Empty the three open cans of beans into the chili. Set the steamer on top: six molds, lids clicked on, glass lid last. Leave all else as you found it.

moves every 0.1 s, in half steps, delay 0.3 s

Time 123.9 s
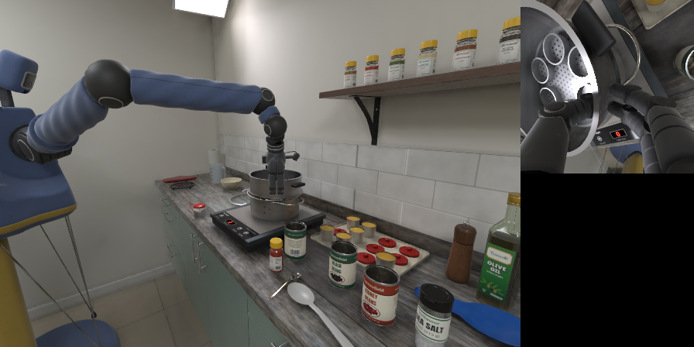C512 R512566473503592539495539408000t500490675i515511677m485511677e397473416

hold
Rt500531480i500477488m500474486
R494496500500500500500t500516492i500488495m500487494
Rt500499500i500500501m500500501
Rt500498500i500502500m500501500
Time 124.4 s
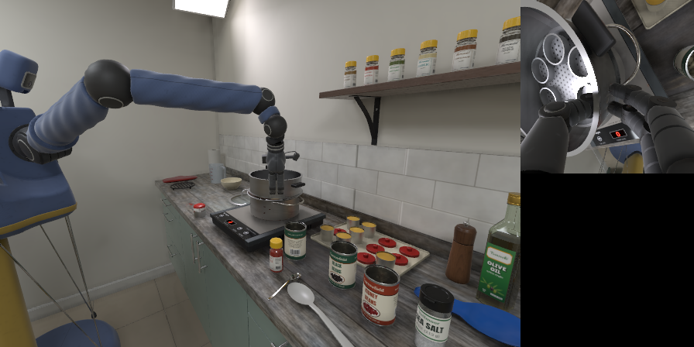C512 R512566473503592539495539408000t500490675i515511677m485511677e397473416

R496494498t500498500i500503500m500503500
Rt500498499i500503499m500503499
Rt500490500i500509500m500509500
Rt500479500i500517501m500517501
Rt500478501i500519501m500519501
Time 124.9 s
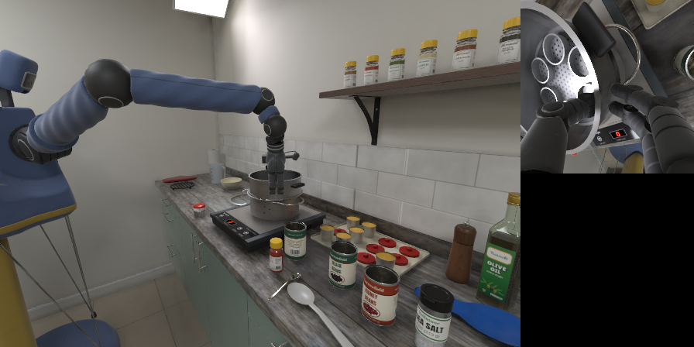C512 R512566474503592539495539408004t500487676i515514677m485514677e397473416

Rt500486501
hold
Rm500503500
hold
R494488500
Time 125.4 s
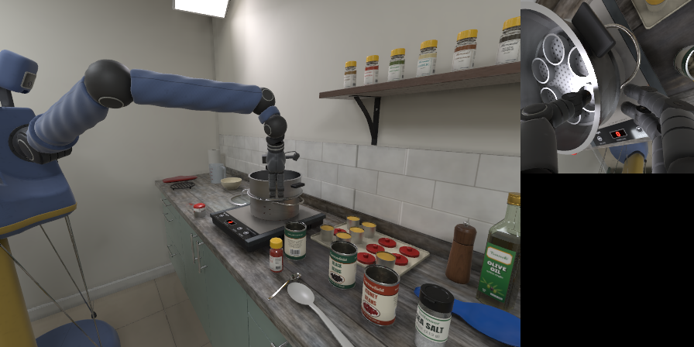C512 R512566474503592539495539408047t500464677i515534678m485534678e397473417

R494476500
R496454498
R496432498
R494416500e506464534
R494414500
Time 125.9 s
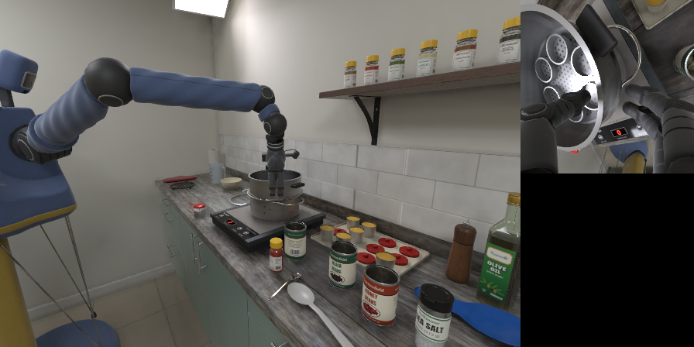C512 R512563474503592539495539408049t500463677i515535678m485535678e397472417

R496428500
R496450500
R496472498
R496488498
hold
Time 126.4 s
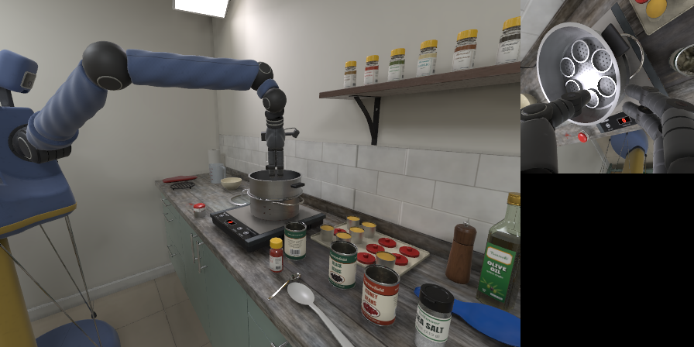C512 R512544474503592539495539408049t500463677i515535678m485535678e395461421

hold
hold
hold
hold
hold
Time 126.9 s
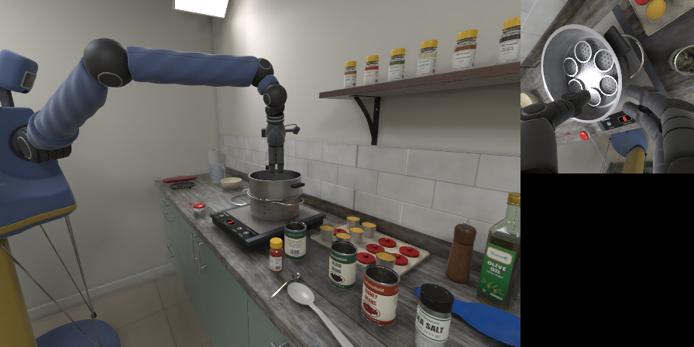C512 R512542474503592539495539408049t500463677i515535678m485535678e394459423

hold
hold
hold
hold
hold
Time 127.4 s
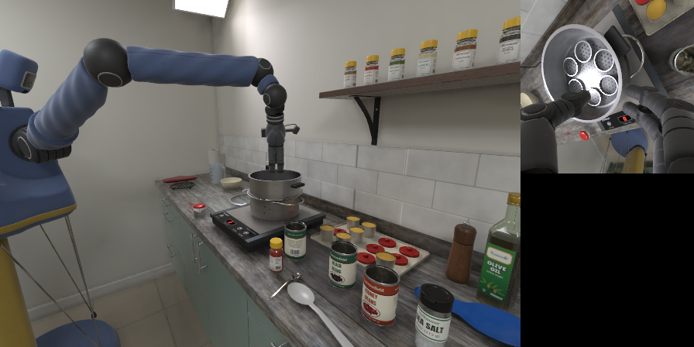C512 R512542474503592539495539408049t500463677i515535678m485535678e394459423

hold
hold
hold
hold
hold
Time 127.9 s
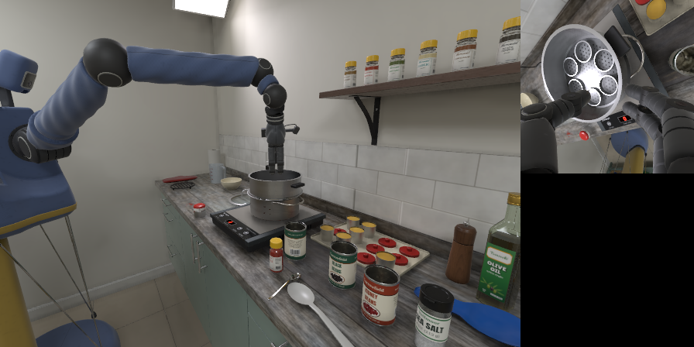C512 R512542474503592539495539408049t500463677i515535678m485535678e394459423

hold
hold
hold
hold
Rt500496501i500504501m500504501
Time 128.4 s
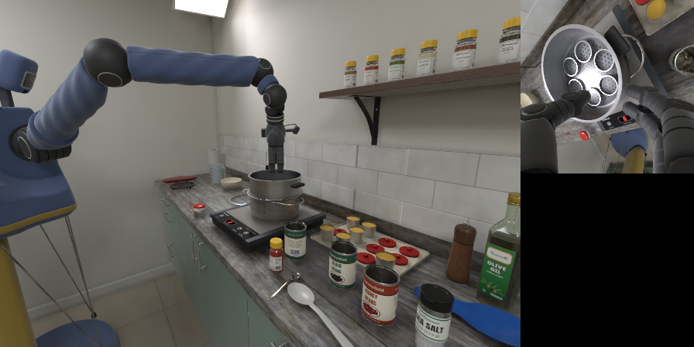C512 R512542474503592539495539408049t500463677i515535678m485535678e394459423

Rt500482504i500518504m500518504
Rt500466504i500534504m500531503
Rt500455499i500546499m500544499
Rt500462495i500533497
Rt500479496i500522496m500524496
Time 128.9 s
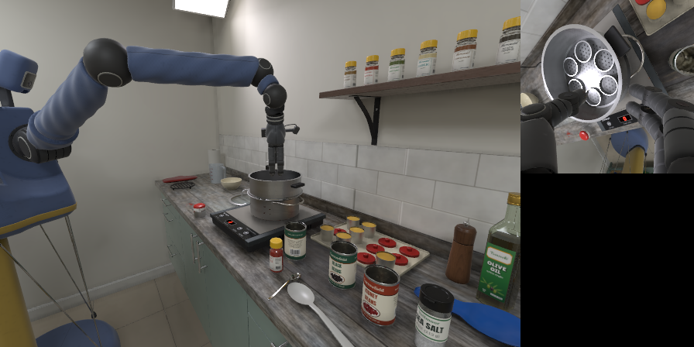C512 R512542474503592539495539408072t500452680i515547681m485547681e394459423

Rt500491498
Rt500498499
hold
hold
hold
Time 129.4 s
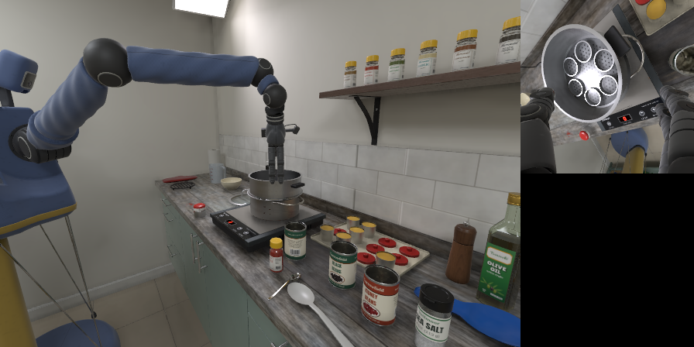C512 R512542474503592539495539408152t500408677i515591678m485590678e394459423

hold
R488496497500510502500t500502500i500498500m500498500
R479496493498522504500t500511500i500489500m500490500
R471496490499534508500t500512500i500488500m500488500e488516467
R465496488499542510500t500511499i500490499m500489499e477502464
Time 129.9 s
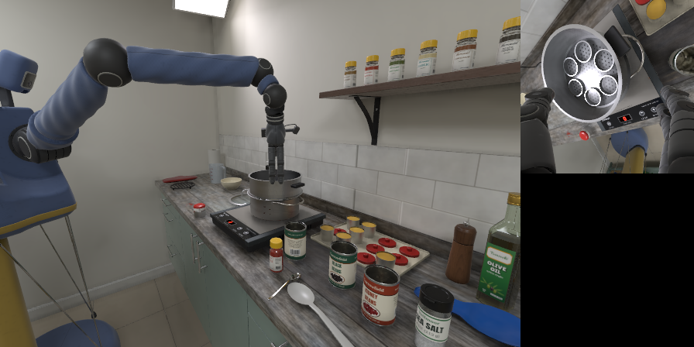C512 R512542474503592539494539408152t500408676i515591678m485590678e394459423

R463496489497548510500t500508499i500490499m500490499e472488466
R459494487497556510500t500506500i500489500m500489500e466480466
R455496485497564512500t500505500i500488500m500488500e469494462
R451496483497570516500t500506500i500488500m500488500
R449496482497576516500t500507500i500488500m500488500
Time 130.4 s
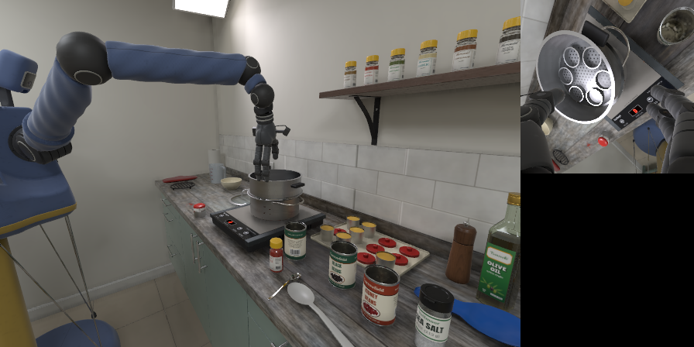C512 R505542471510593535458536416126t500425676i515573678m485573678e387459411

R449498482495576516500t500508500i500488500m500488500
R447496484495576518500t500509500i500488500m500488500
R447496484495576518500t500509500i500488497m500488496e482464505
R447494484495578518500t500509500i500488492m500488491e473432522
R447494484495578518500t500509500i500487485m500487484e478430530
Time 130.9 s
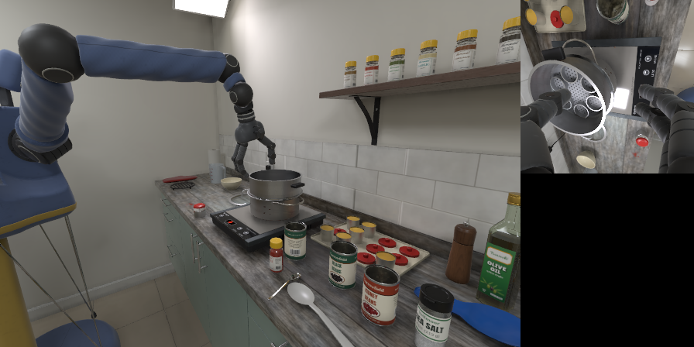C512 R492542466517596523411525461097t500435676i515555678m485554678e377459399

R447496484497578516500t500509500i500488485m500488486e486444531
R448496480497580516500t500512494i500489491m500489492e490454529
R448496480497580518500t500512489i500490496m500490497e494456534
R453496481497576518500t500512485i500490499m500488499e498462532
R453498483497572516500t500512488i500494500m500494500e498464534
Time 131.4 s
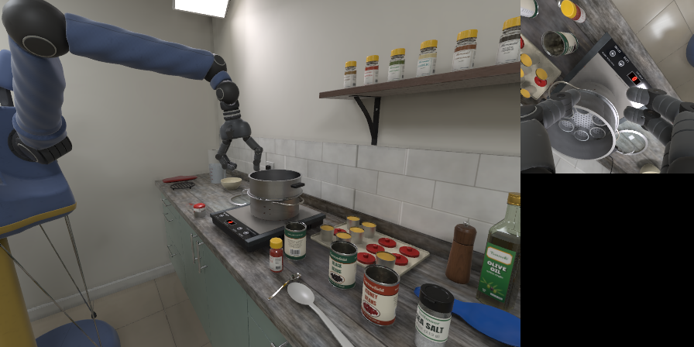C512 R479542461513599508405510530062t500449676i515534662m485533661e370444402

R461496485497558514500t500509493i500495500m500495500e502480524
R471496490497540510500t500507497i500496500m500497500e505488520
R484496495498524506500t500505500e507490518
Rt500505500i500498500
Rt500507500
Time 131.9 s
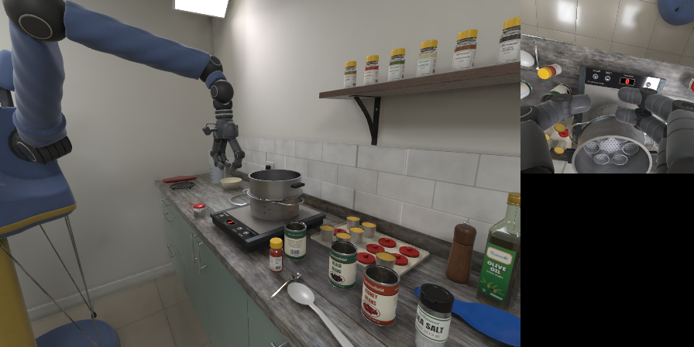C512 R468542457502600500440501580031t500468659i515523660m485522660e366434409

hold
R496496498t500501500i500499500
Rt500502499i500497499m500497499
Rt500500499i500499500m500499500
Rt500504499i500498499m500497499
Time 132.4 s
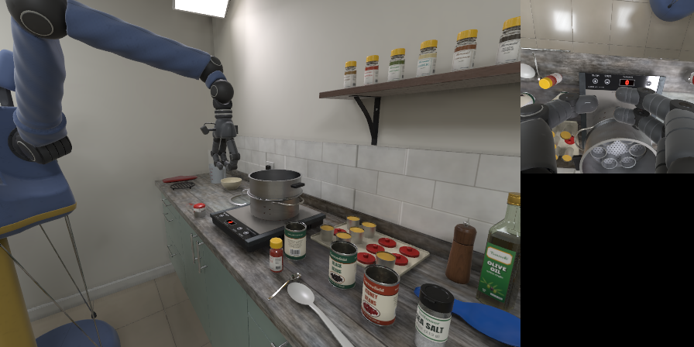C512 R467542457500600500446500584020t500477659i515520660m485520660e366432410

Rt500502500i500501500m500501500
Rt500501501
hold
B498498502
B494495505
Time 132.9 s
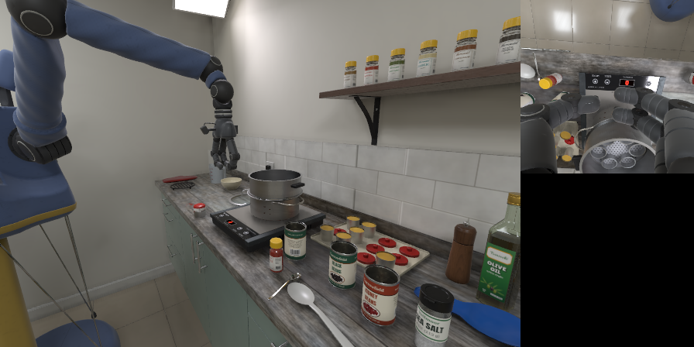C512 R466542456500600500446500584016t500479658i515518660m485518659e366431411

B489492509
B484489513
B480485516
B476481519
B472478523
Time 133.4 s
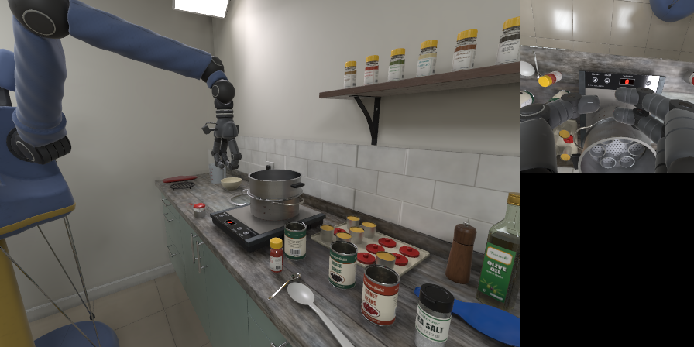C512 R468542457500600500444500583018t500479659i515519660m485519660e367432409

B468475527
B464472530
B461469533
B458467535
B455464537
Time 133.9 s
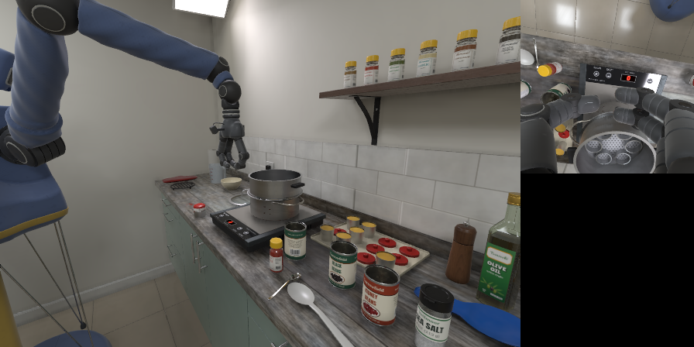C512 R473542459500600500437500578018t500479659i515519660m485519660e377432404

B452462540
B449460542
B447458544
B446456546
B445455547
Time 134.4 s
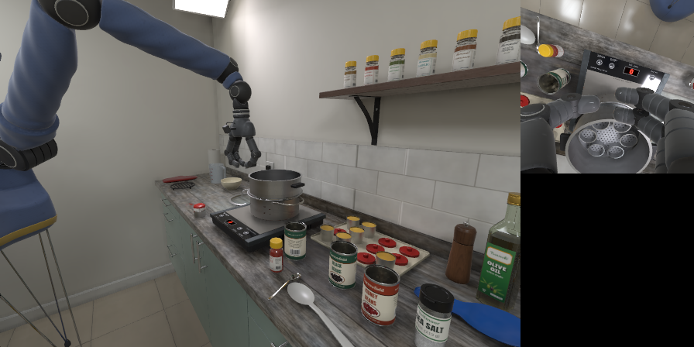C512 R482542464500600500427500569018t500479659i515519660m485519660e393432397

B443454547
B443454547
B442453549
B442453549
B443454548
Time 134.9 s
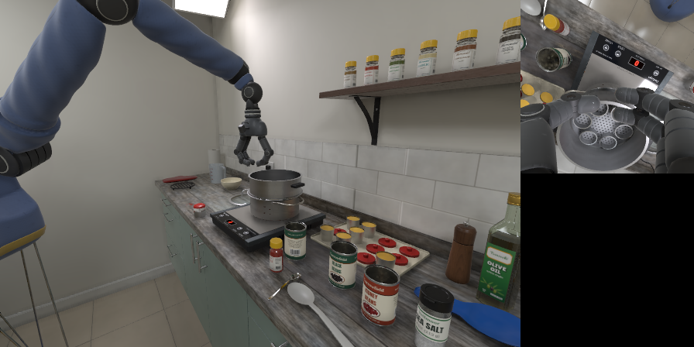C512 R492542472500600500417500555018t500479659i515519660m485519660e416432390

B444454547
B444455547
B446456545
B448458544
B450460542
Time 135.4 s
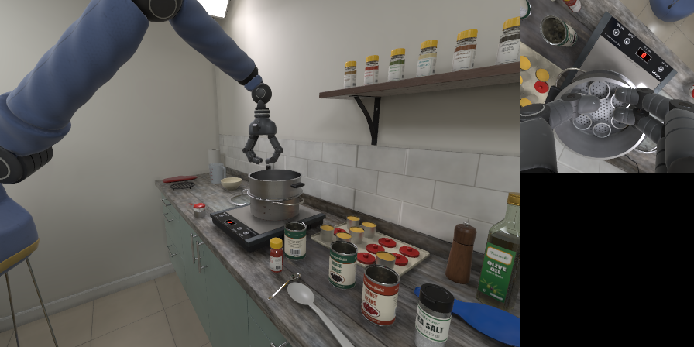C512 R501542482500600500408500540018t500479659i515519660m485519660e440432388

B451461541
B454463539
B457466536
B460469533
B464471530
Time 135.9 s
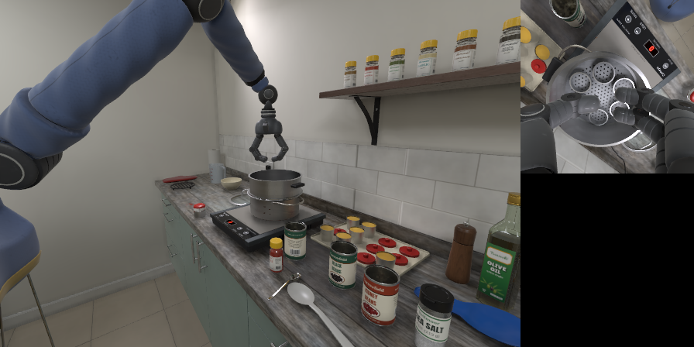C512 R507542492500600500403500525018t500479659i515519660m485519660e462431389

B467474527
B471478524
B475481521
B480484517
B484488513
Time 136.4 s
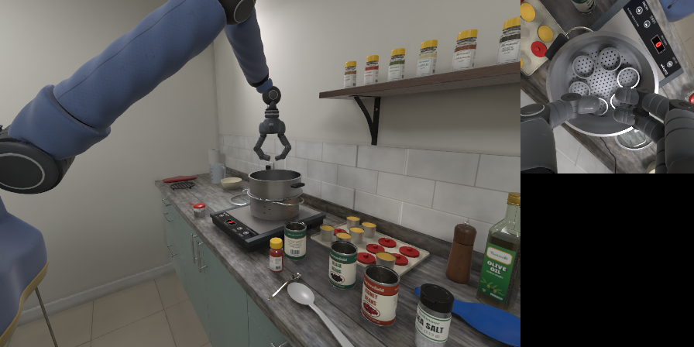C512 R511542499500600500401500514018t500479659i515519660m485519660e479431393

B488491509
B493494506
hold
hold
hold
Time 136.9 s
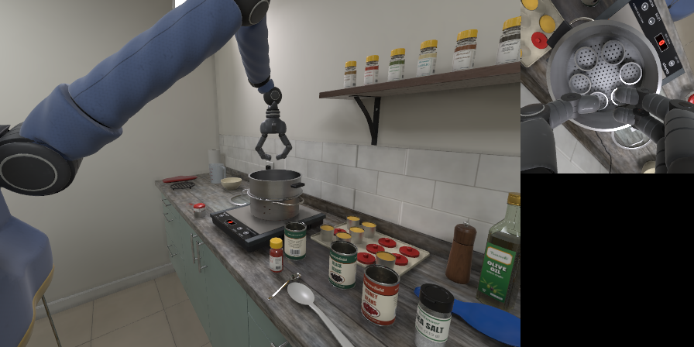C512 R512542503500600500400500508018t500479659i515519660m485519660e486431395

hold
hold
hold
hold
hold
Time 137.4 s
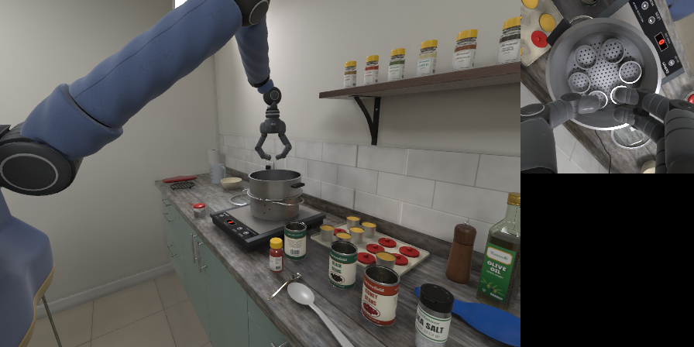C512 R511542503500600500400500508018t500479659i515519660m485519660e487431396

hold
hold
hold
hold
hold
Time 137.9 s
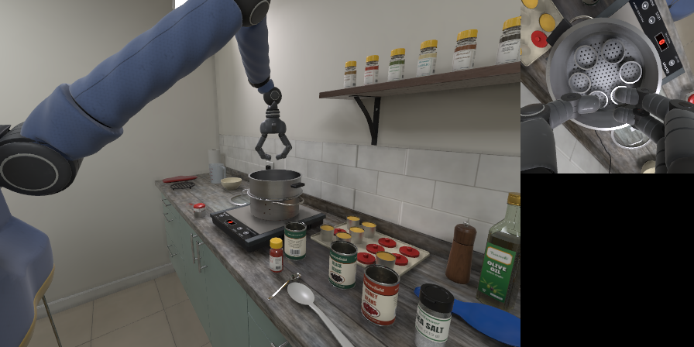C512 R512542503500600500400500508018t500479659i515519660m485519660e487432396

hold
hold
R505498486500502500500
R514500473500504500500
R529502454500508500500
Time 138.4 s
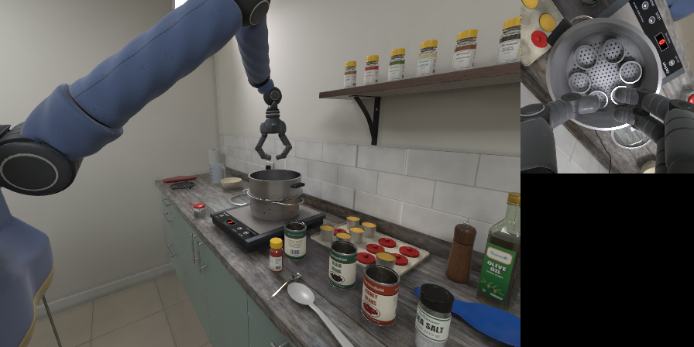C512 R512542503500600500400500508018t500479659i515519660m485519660e487432396

R542504439500512500500
R553506422500516500500
R558508412500518500500
R562508407500520500500
R564510407500520500500
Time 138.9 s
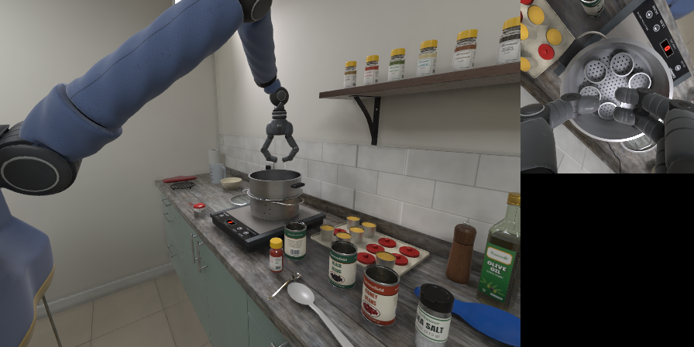C512 R519543493500600500401500515018t500479659i515519660m485519660e488432389

R562514409500520498500
R558524414500520498500
R554536418498520498500
R551550422498518500500
R545562429500518500500
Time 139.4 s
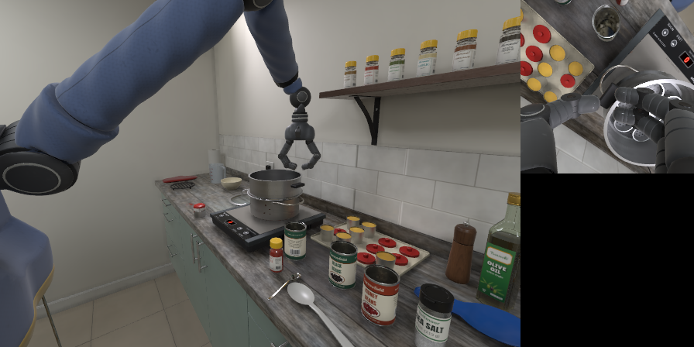C512 R536547469500600501405500533018t500479659i515519660m485519660e490434370

R543570431500520498500
R541574433500520498500
R541576433498520498500
R539574433500518500500
R542574435500518500500
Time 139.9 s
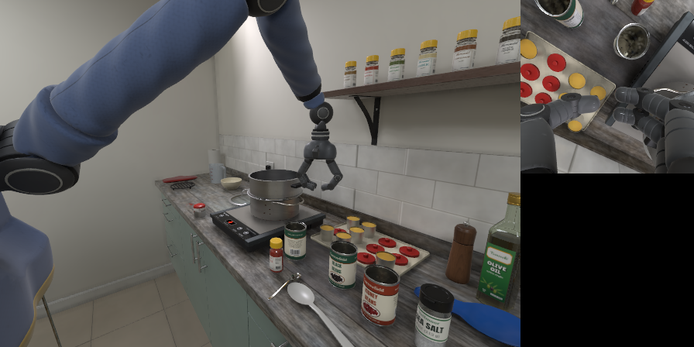C512 R549563449500600500413500549018t500479659i515519660m485519660e494442357

R548568438500520498500
R554562446498520498500
R567552457500520498500
R580542468500518498500
R594530475500518498500
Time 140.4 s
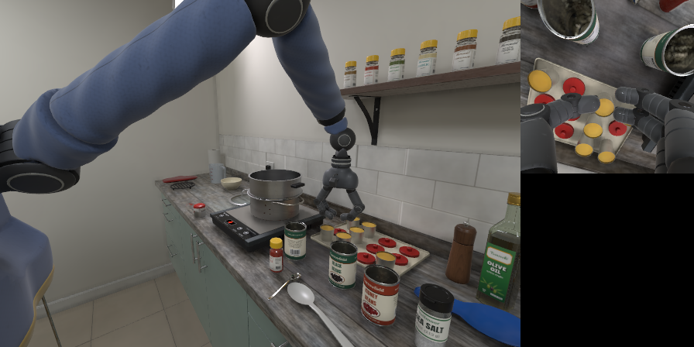C512 R562583432499600500423499564018t500479659i515519660m485519660e499452349

R601524483498520498500
R605522487498520498500
R603522489500518498500
R593518489500516496500
R575512489500514496500
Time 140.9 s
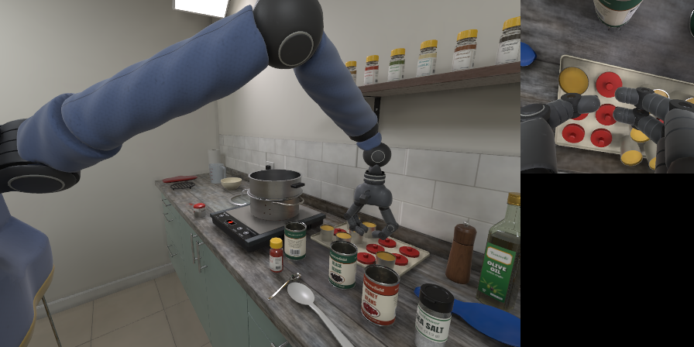C512 R586594424499600500436499577018t500479659i515519660m485519660e505463356

R554506492500510498500
R534502496500508498500
R514500501
hold
R496496500
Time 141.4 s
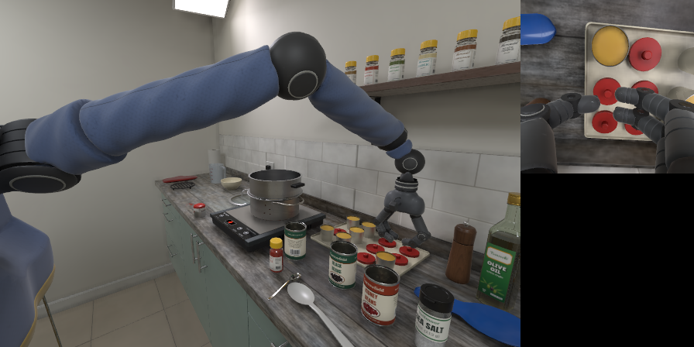C512 R607599421499600501446499584018t500479659i515519660m485519660e510474370

hold
hold
hold
R496498502
R496498504
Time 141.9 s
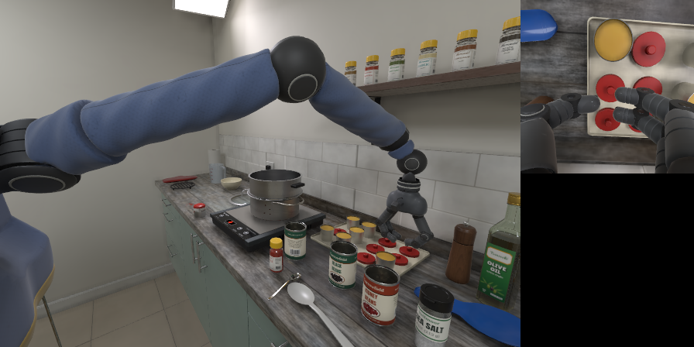C512 R609599421500600501447499585018t500479659i515519660m485519660e511476372

R496498504
hold
hold
hold
hold
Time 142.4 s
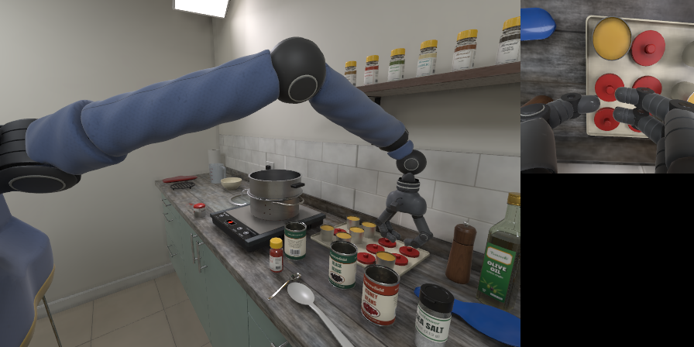C512 R609599422500600500447499585018t500479659i515519660m485519660e511476373

hold
hold
hold
hold
hold
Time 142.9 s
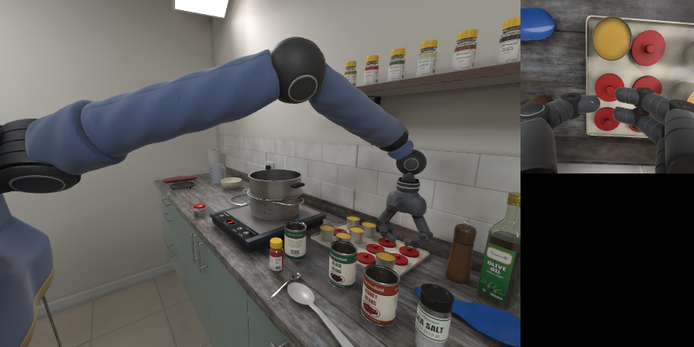C512 R609599422500600500447499585018t500479659i515519660m485519660e511476373

hold
hold
hold
hold
hold
